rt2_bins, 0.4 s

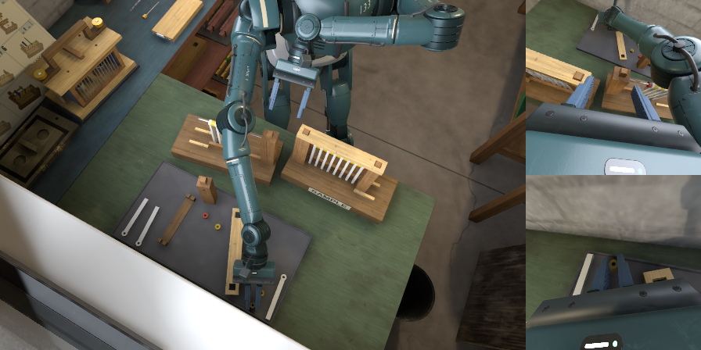R 778 -394 873, 79 -22 -57, -27 -96 -1, 15. L 327 -202 1101, 63 -40 -66, -52 -85 2, 68. Base. Camera 825 -390 1907, -37 10 -92, 22 98 1

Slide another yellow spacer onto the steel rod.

0 125 128 139 130 127 126 255 128 128 128 128 128 128 98 128 128 128
